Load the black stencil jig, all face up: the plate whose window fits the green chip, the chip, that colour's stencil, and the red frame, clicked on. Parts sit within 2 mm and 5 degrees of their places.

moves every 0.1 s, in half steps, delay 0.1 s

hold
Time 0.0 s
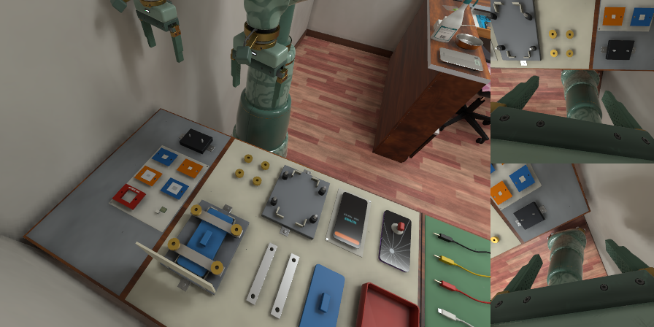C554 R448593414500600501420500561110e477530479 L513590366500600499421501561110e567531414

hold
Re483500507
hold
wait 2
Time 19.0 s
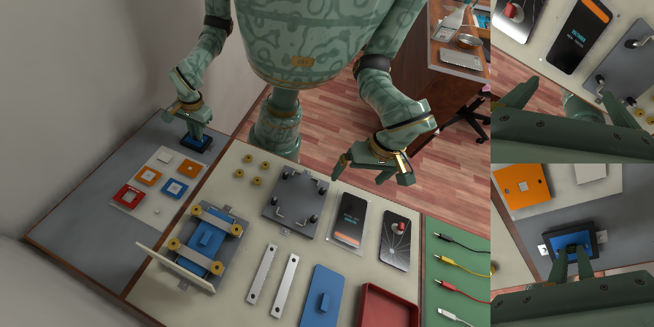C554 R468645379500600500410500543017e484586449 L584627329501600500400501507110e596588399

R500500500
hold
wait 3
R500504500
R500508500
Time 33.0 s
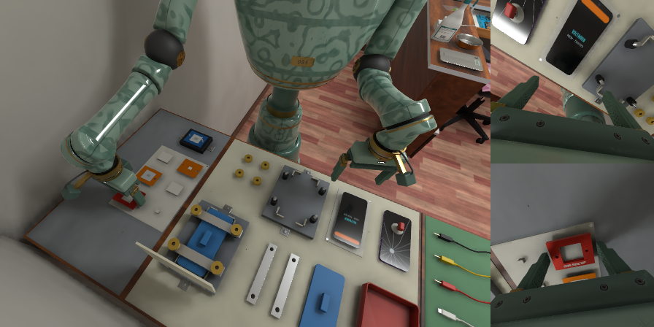C554 R428648324500600500410500543081e456576388 L584627329501600500400501507110e596588399

hold
hold
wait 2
R503488501
R505474504
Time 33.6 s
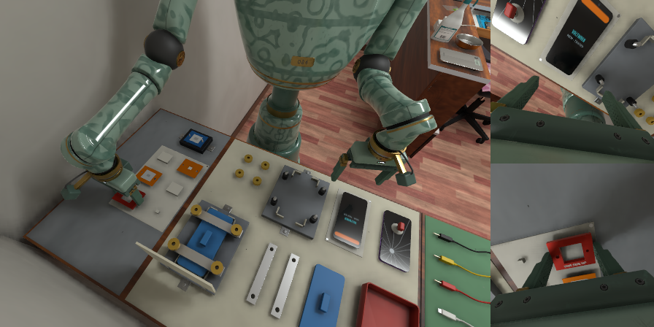C554 R428648324500600500410500543069e456576388 L584627329501600500400501507110e596588399

R518464522
R531462542
R548476565
R557490578
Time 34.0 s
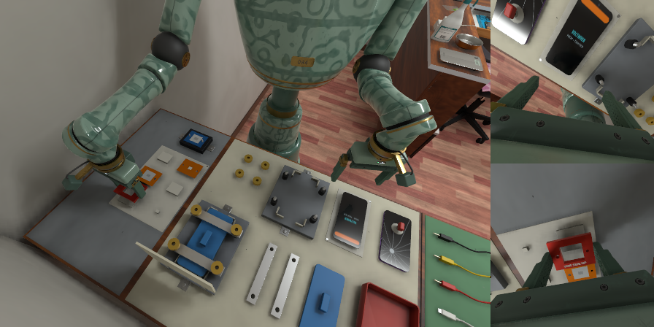C554 R432641329499600500410500543069e461583398 L584627329501600500400501507110e596588399

R564500586e542536591
R566500585
R566502585
R566502585
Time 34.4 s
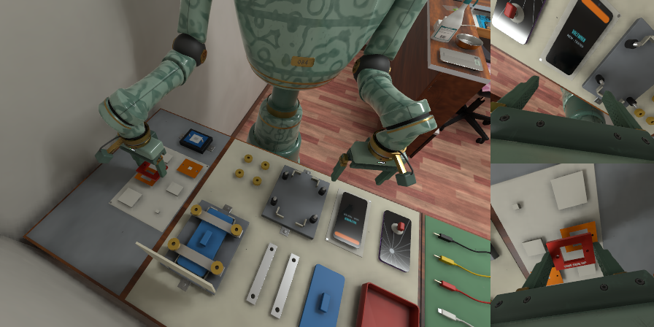C554 R445640346499600500410499543069e470589416 L584627329501600500400501507110e596588399

R564502586
R564502586
R560500579
R553500569
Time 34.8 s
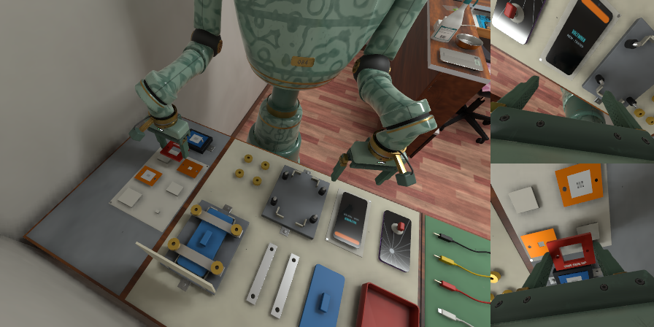C554 R458640364499600500410499543069e480589434 L584627329501600500400501507110e596588399

R541502551
R524502532
R513500516
R506500506
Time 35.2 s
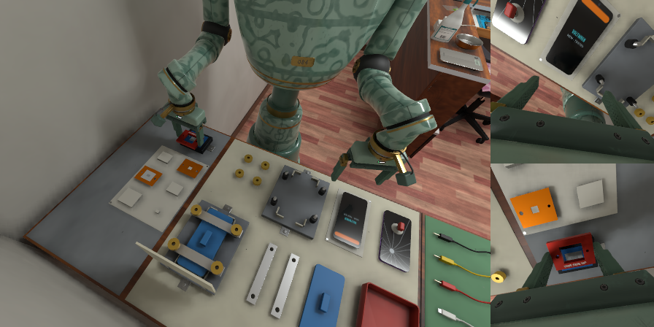C554 R465641373499600500410499543069e484588442 L584627329501600500400501507110e596588399

hold
R501500502
hold
hold
R505500513
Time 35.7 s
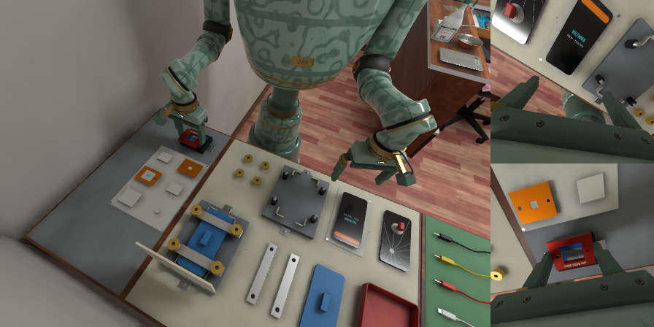C554 R465641373500600500410499543069e484588443 L584627329501600500400501507110e596588399

R511504526499502498500
R511510526
R508516516
R504520507
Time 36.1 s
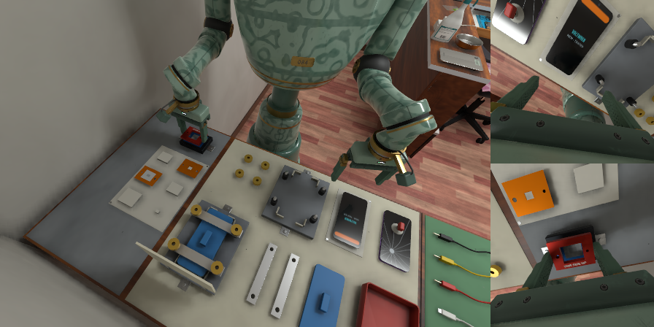C554 R467642377500600500410500544069e484586447 L584627329501600500400501507110e596588399

R501518502
hold
hold
hold
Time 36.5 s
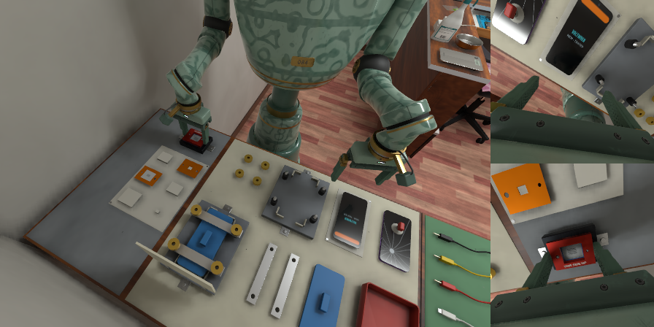C554 R468645378500600500410500544069e484586448 L584627329501600500400501507110e596588399

R500506500
R500510500
R500516500
R500520500
R501520502
